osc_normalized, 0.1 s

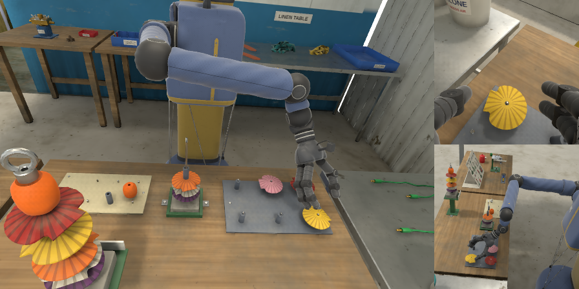R 876 379 112, 69 28 -67, 46 -88 12, 98, tips 0 -61 177, 15 59 178, -15 59 178. Base. Camera 1361 -14 655, -80 8 -60, 4 100 9

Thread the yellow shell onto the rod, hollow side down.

[0.020, -0.002, -0.051, 0.000, 0.000, 0.000, -0.29, 0.000, 0.000, 0.000, 0.000, 0.000, 0.000, 0.000, 0.000, 0.000, 0.000, 0.000, 0.000]
